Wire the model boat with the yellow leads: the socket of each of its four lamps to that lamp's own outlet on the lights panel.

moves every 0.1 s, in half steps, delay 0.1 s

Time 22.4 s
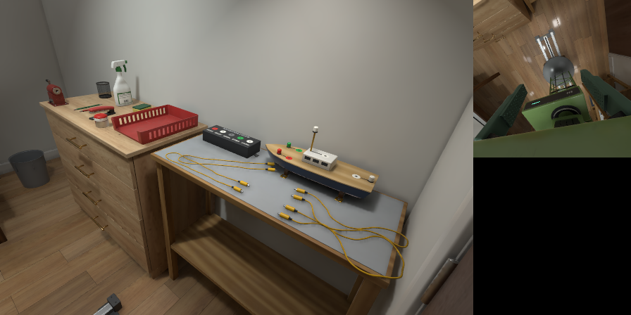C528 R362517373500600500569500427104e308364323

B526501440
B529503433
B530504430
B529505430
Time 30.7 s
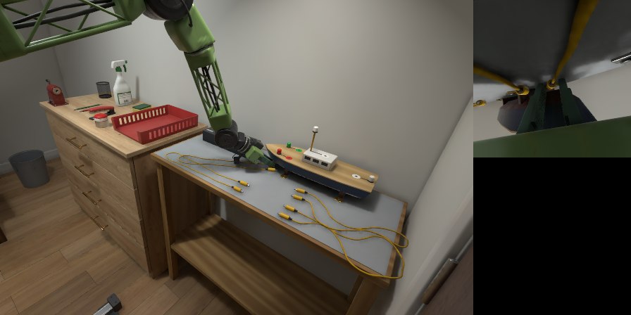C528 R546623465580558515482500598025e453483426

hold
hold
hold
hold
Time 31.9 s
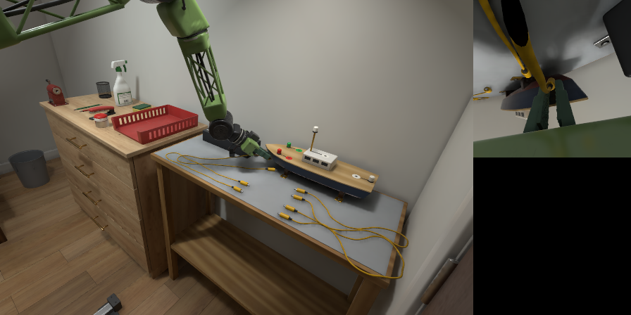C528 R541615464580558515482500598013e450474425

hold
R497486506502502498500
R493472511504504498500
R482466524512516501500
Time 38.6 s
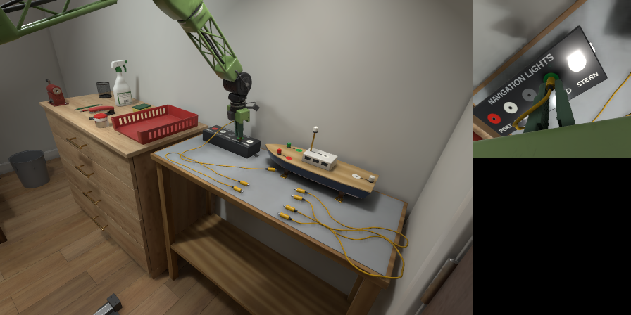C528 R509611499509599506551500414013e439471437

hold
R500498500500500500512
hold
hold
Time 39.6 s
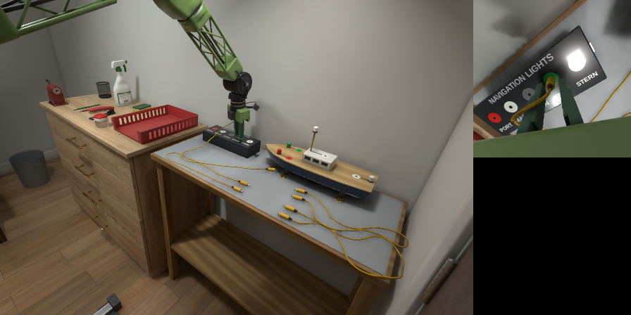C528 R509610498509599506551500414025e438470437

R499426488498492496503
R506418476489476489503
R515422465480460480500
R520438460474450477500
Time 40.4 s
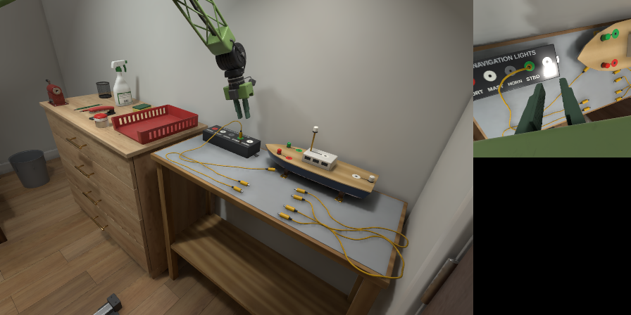C528 R514585487530595493581471449028e430450431

R524494456467450485500
R522500458465448487500
R522502458465448489500
R522506460465450491500
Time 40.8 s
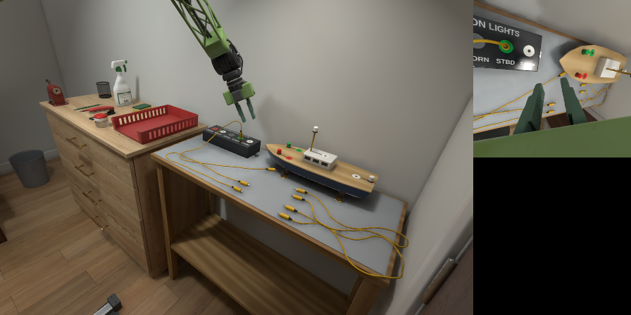C528 R519583477544588485589454491031e429448430

R522508462465450491500
R519512464465450493500
R519516464465450493500
R519522466464450495500
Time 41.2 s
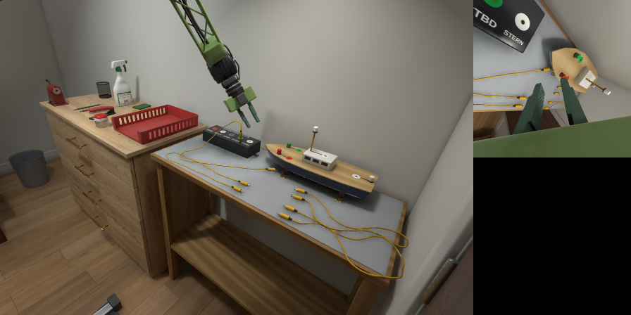C528 R523585469556581482580453536031e430448429

R517524467464450497500
R517530469464450497500
R517536471464448499500
R514544475464448499500
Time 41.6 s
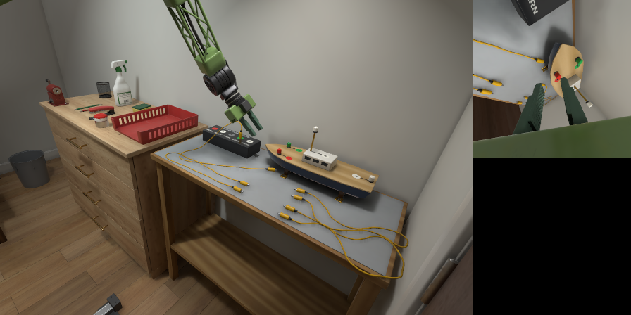C528 R527590462565574484558465574031e434450427

R512552477466450501500
R514562477466450501500
R520566476468452501500
R522566480478466502500
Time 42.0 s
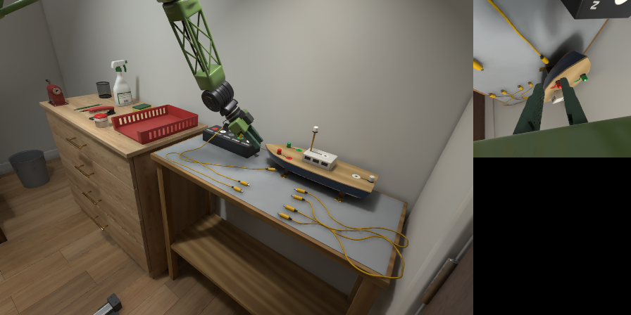C528 R530601457570571491525488596031e440457425

R525558488488480501500
R521542494494492499500
R514524497
R504508498500500500500
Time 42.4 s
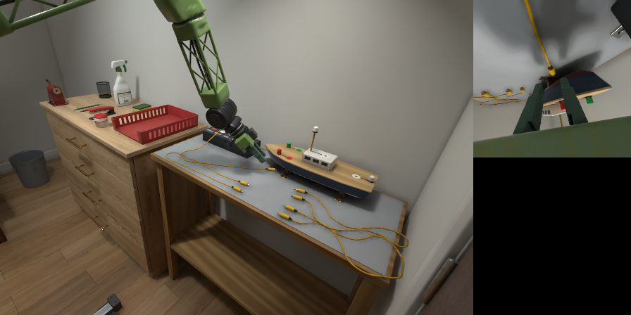C528 R535613453570571494508500600031e447466424

R502502500
hold
hold
R500500500
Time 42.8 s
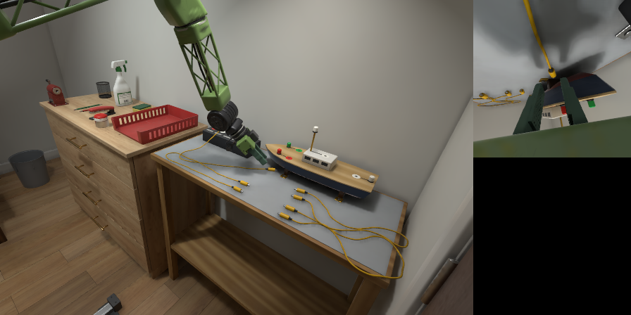C528 R536615453570571494508500600031e447468424

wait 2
R508510501500500500495
R516520500500502500491
R524530498
R528532499500502500500
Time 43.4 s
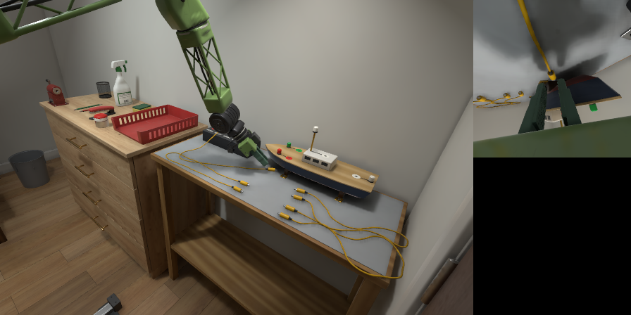C528 R538617453570571494509500600022e448470424

R528530499
R522524498
R514514497
R508508499
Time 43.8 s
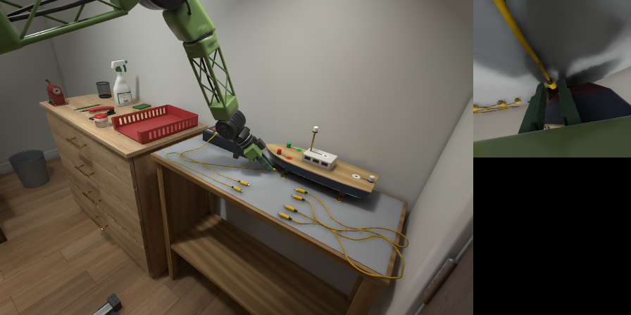C528 R543623453570571493509500600022e452477424

R506502501
R502500500
hold
R500500500500500500478
hold
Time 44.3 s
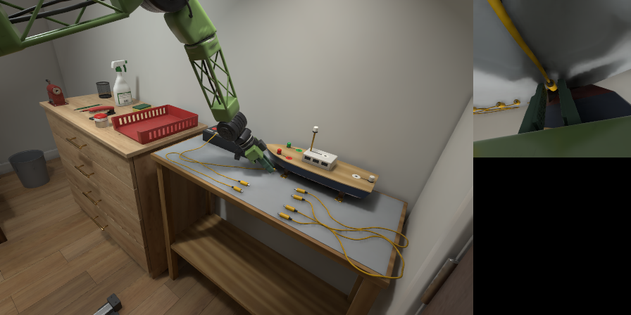C528 R544624453570571493509500600022e453479424

hold
hold
hold
hold
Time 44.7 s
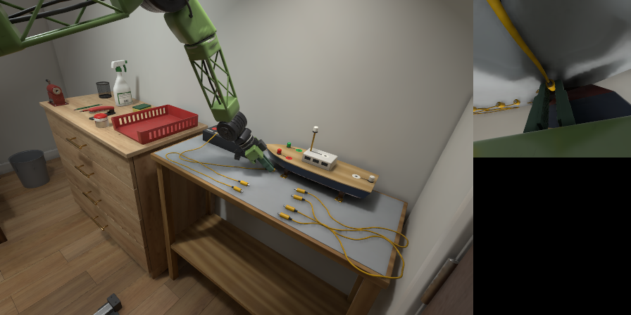C528 R544624453570571493509500600013e453479424

R498498502
R492492501
R486482501
R476470502
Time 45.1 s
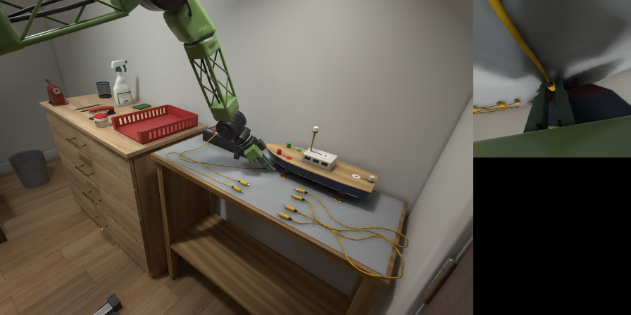C528 R543622453570571494509500600013e452476424

R470462501
R472462503
R476470502
R486486503
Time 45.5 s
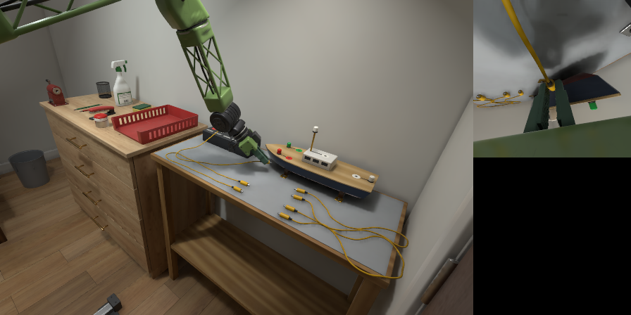C528 R538615454570571494509500600013e448470424

R494494501
hold
hold
R498486498
R492468495504502500500
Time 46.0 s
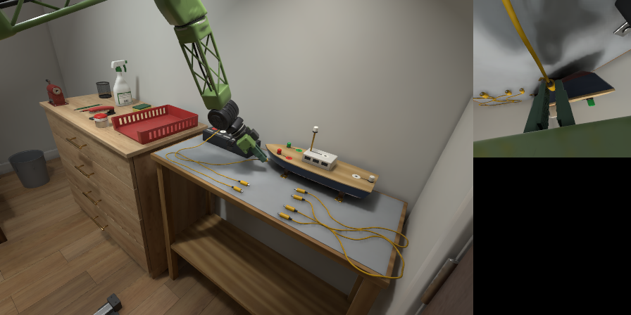C528 R536614454570571493509500600013e447467424

R479444486514512503500
R466432479521522508500
R458426476533534511500
R458428476541542512500
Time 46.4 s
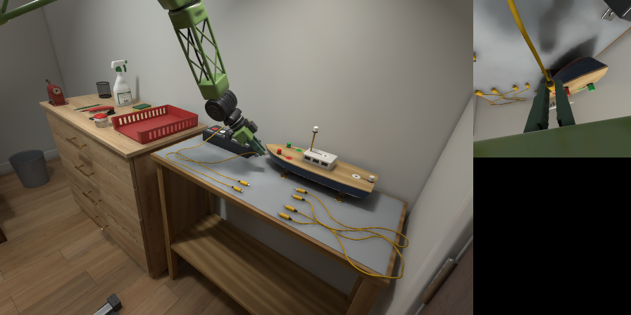C528 R532604451568573494517492598013e443457421

R466432477545544512500
R474436479545546512500
R487442487545546512500
R501446494545546510500
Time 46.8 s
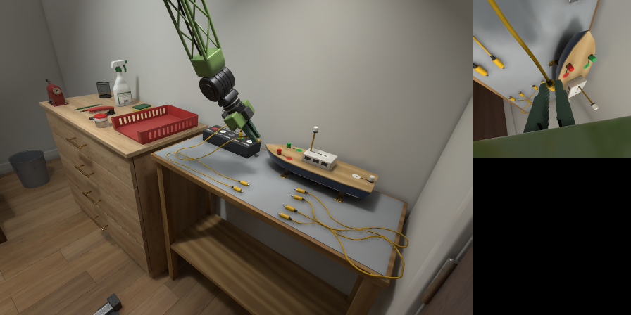C528 R525589446561580498548465580013e437440413

R522458502545544508500
R537470510545544508500
R549484517547544508500
R550492521547544508500
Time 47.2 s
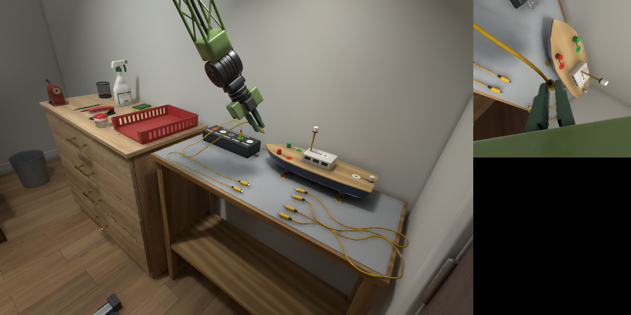C528 R528579447556583506573448545012e436433406

R550498521547544510500
R552502521547544510500
R554506523547544510500
R554510527547542512500
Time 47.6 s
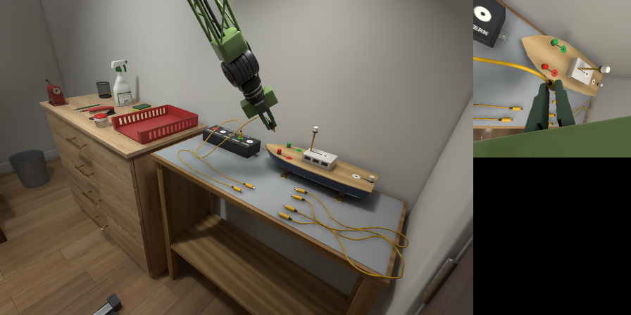C528 R539579451553583517584446499012e441437402

R556514527547542514500
R556516527547540514500
R554518529543536512500
R556518527541534512500
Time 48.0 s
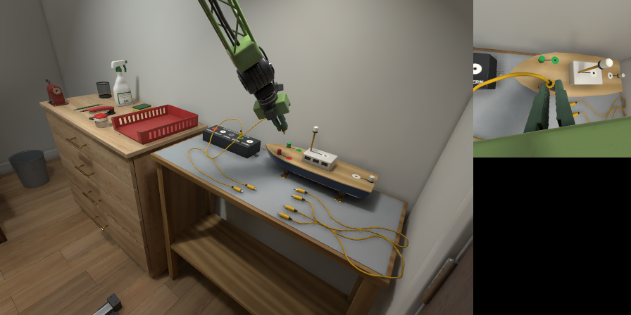C528 R550582456552580528582462456012e449446401

R561524530541534514500
R571534535543534514500
R567546534539528512500
R554552525528518507500
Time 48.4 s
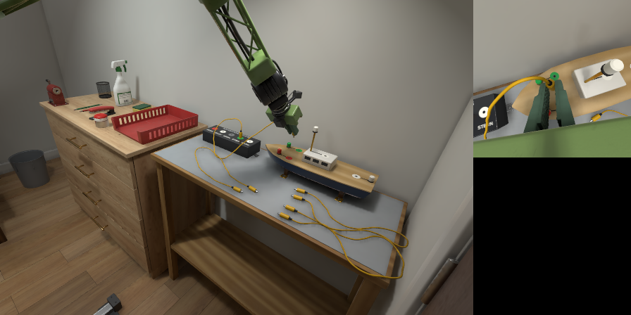C528 R563588463553575539569488429012e456458401

R533544515514510501500
R513532507
R502518502
R500508498500500500500
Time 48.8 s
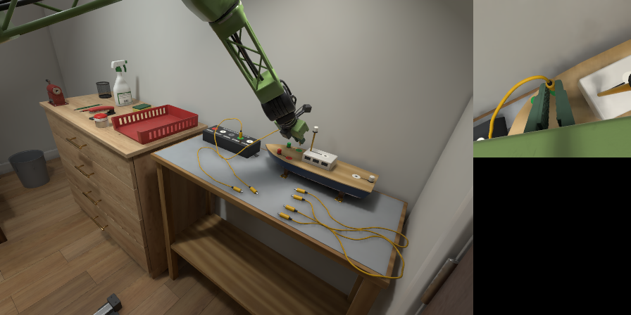C528 R570597467555572543562500422012e462470402

hold
R500502500
hold
hold
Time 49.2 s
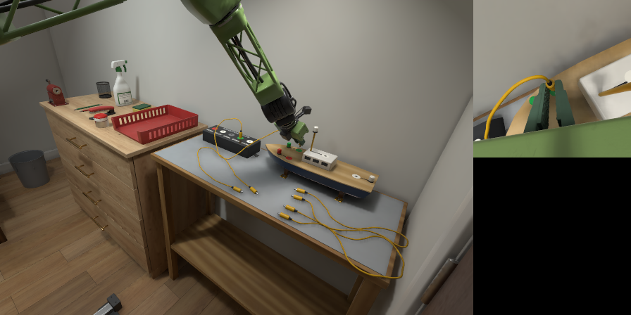C528 R570598466555572543562500422012e463471402

hold
R500506500
R500514500502500500500
R500518500
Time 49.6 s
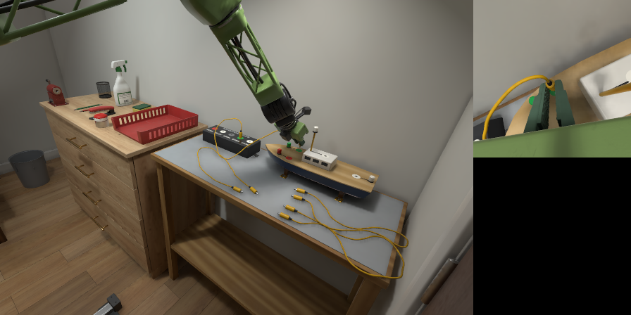C528 R570600467555571544562500422012e463472402

R500514500
R500512500
R500514500
R500518500
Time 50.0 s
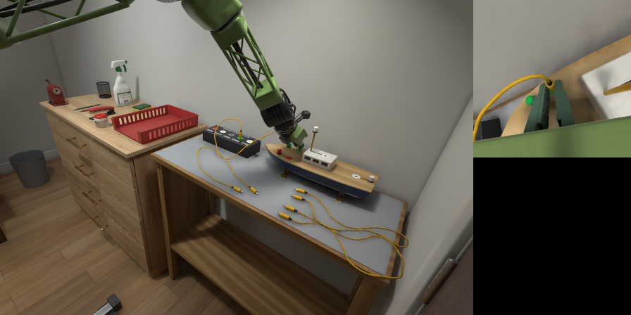C528 R570603466555571544562501422012e464474402

R500522500
R500526500
R500530500
R500532500
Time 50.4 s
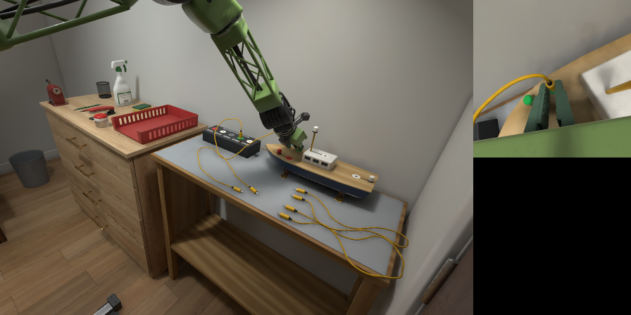C528 R570604466555570545562501422012e464475403

R500528500
hold
hold
R500518500
R500508500
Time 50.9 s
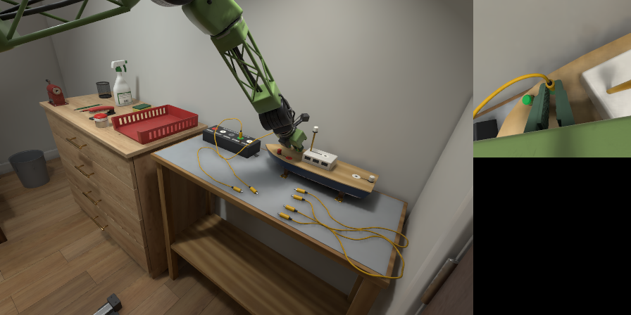C528 R570605466556570545562500422012e465476403

R500502500
R500498500
hold
hold
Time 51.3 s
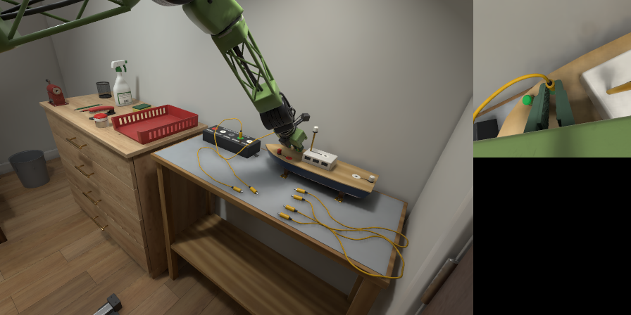C528 R570605466555571544562501422012e464476403

R500498500500500500513
hold
R500500500
hold
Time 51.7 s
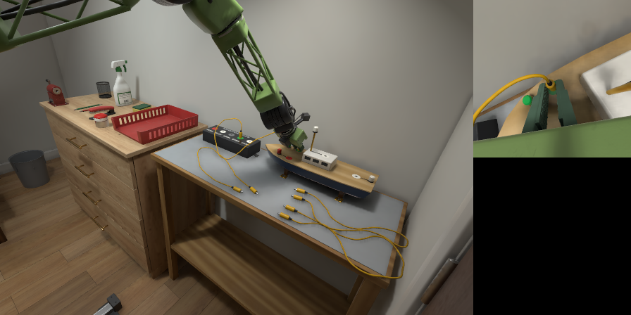C528 R570604466555571544562501422021e464475403

hold
hold
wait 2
R493488493
R481474486
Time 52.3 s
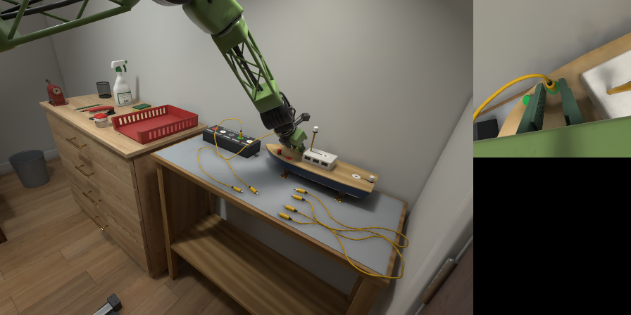C528 R570604466555571544562501422025e464475402

R464458473496498500500
R449458461488494501500
R435472448472484501500
R425490443456474498503
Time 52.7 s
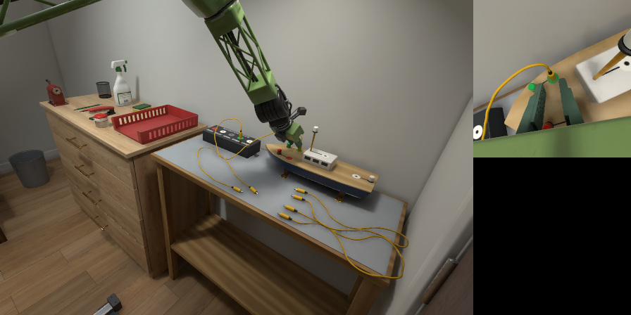C528 R563597461554573542564498423025e460465400

R429504445446468497500
R436510454446466495500
R453512463454470496500
R464510473464476497500
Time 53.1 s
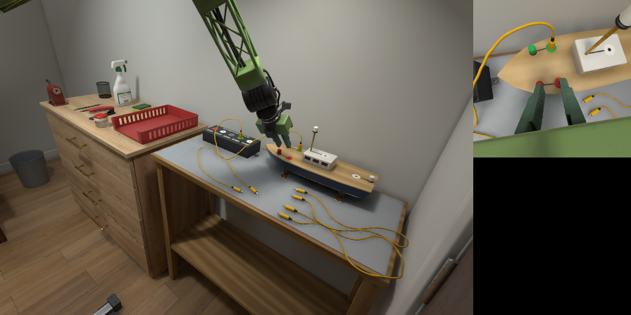C528 R549596450549583526578472444028e454453400

R470510479468478497500
R468510477466476499503
R463510470458470498500
R459510466452464497500
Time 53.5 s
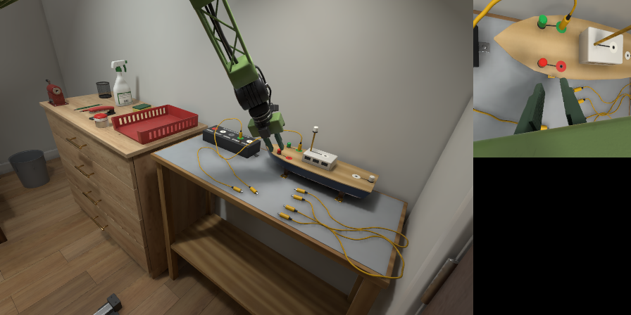C528 R543598445547587513585459467031e451451402

R457508466448462495500
R457508466446462497500
R457508466446462499500
R459508466448460499500
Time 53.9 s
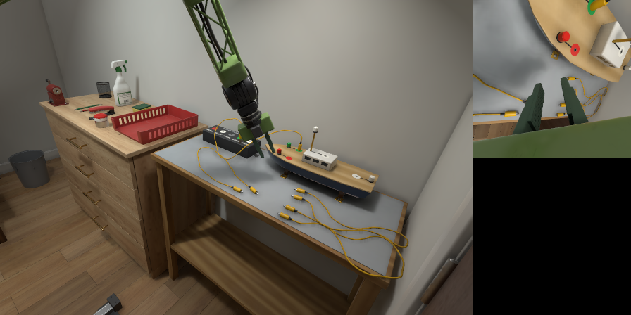C528 R534600437548587494587452508031e447449407

R457508464448460501500
R455506462448462501500
R453508463447462503500
R450510459447462505500
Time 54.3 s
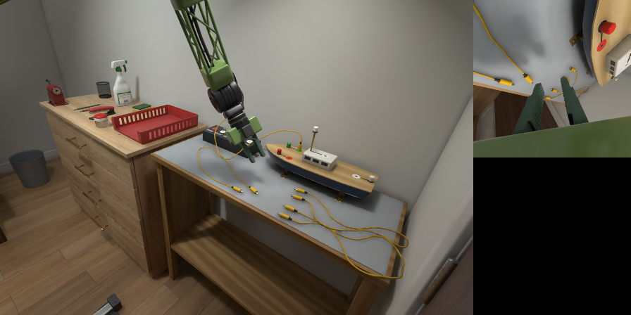C528 R525601430552582476579464550031e444449413

R444516455449464507500
R444522455453468508500
R454534459465478507500
R469540467479488506500
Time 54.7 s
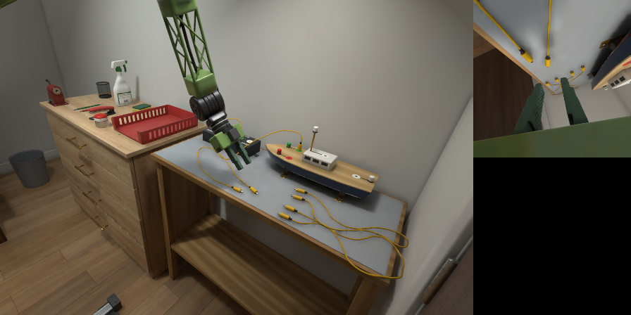C528 R513604421557573463562491578031e441451418

R488534483
R499522494
R502512498500500500500
hold
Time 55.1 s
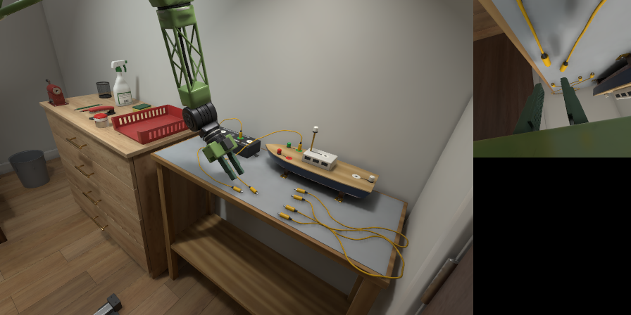C528 R509611416558571459558500582031e443456420

hold
hold
hold
R500512500500500500495
R500524498500500500491
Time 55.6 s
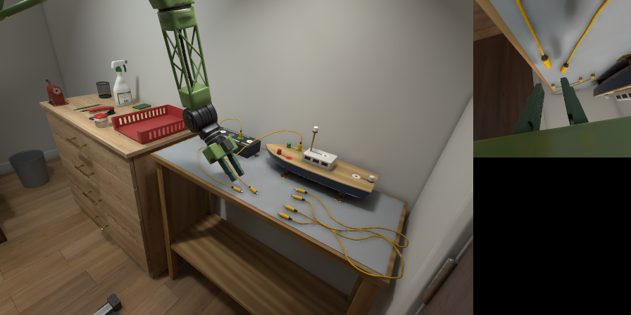C528 R510612416558571459558500582031e444457420

R502536496
R502540496
R500538498
R500532500
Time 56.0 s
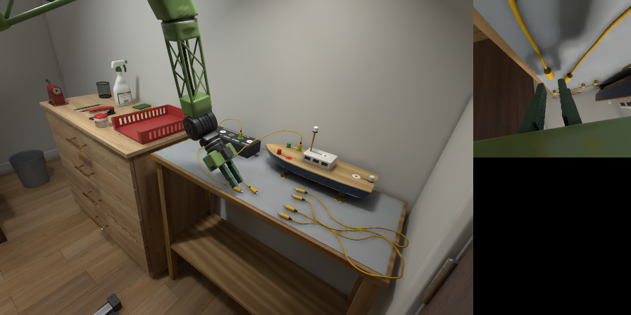C528 R510620415558571459558500582022e446463422

R500520500
R500512500
hold
R500500500
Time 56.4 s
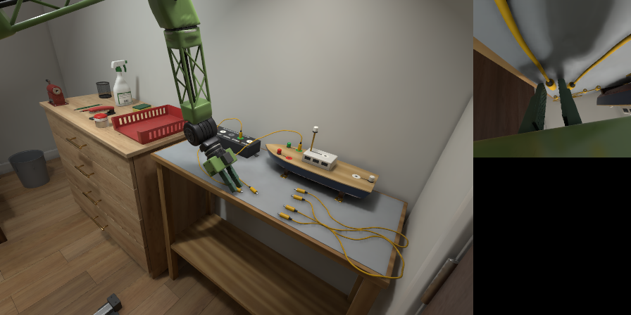C528 R510624415558571459558500582022e448467423

R500500500500500500478
hold
hold
hold
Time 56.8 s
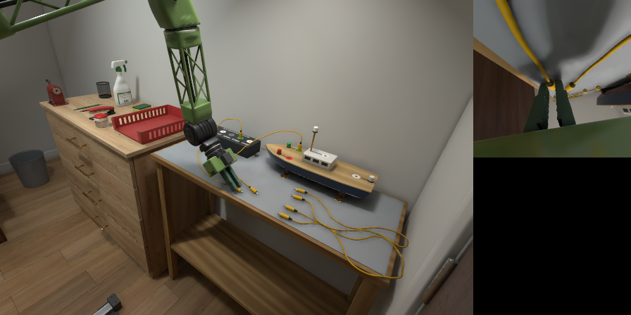C528 R510624415558571459558500582013e448467423

hold
hold
R500492500
R500476500
R500462500
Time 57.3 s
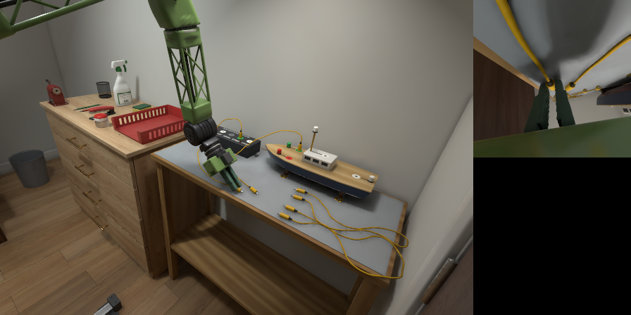C528 R510622415558571459558500582012e447465422

R500454500
R500462500
R498480500
R500496500
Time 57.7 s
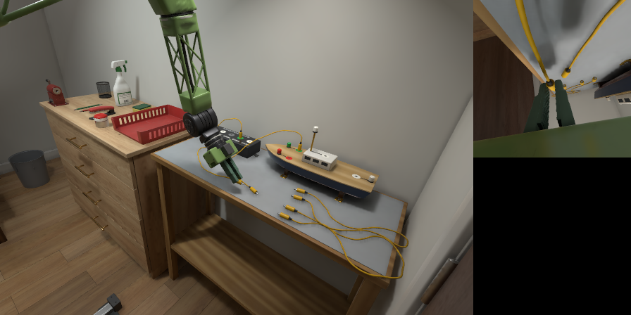C528 R510614415558571460558500582012e445459421

hold
hold
R499490506
R497478516502500500500
